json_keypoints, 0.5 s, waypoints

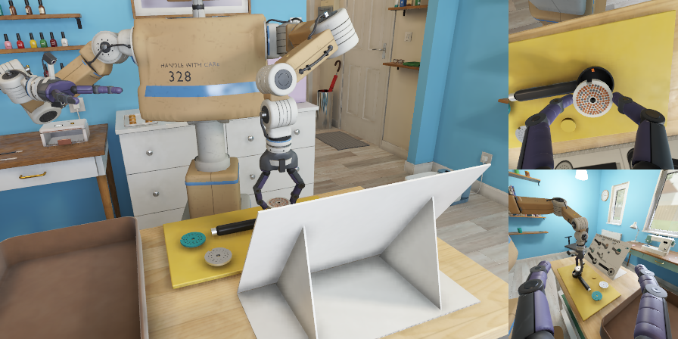R 359 -218 358, 32 95 -7, 95 -32 3, 126, tips 0 -74 146, 0 74 147. L 407 204 79, -7 -1 -100, -15 99 1, 55, tips 0 36 146, 0 -36 146. Base. Camera 1210 140 501, -92 1 -38, 2 100 -4
{"right": {"points": [320.3, -331.6, 366.0, 289.3, -195.0, 355.7, 427.8, -241.4, 359.6], "thumb": [0.0, -74.4, 146.1], "index": [0.0, 73.6, 146.7]}, "left": {"points": [415.2, 204.9, 198.5, 400.8, 241.3, 79.0, 412.4, 167.0, 78.6], "thumb": [0.0, 35.5, 146.1], "index": [0.0, -36.2, 146.4]}, "base": [0.0, 0.0, 0.000]}

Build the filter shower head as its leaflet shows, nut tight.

{"right": {"points": [320.2, -331.7, 366.1, 289.2, -195.1, 355.6, 427.7, -241.4, 359.7]}, "left": {"points": [406.4, 207.0, 194.5, 393.2, 236.1, 75.0, 402.6, 176.5, 74.7], "thumb": [0.0, 25.4, 144.0], "index": [0.0, -21.9, 144.3]}}
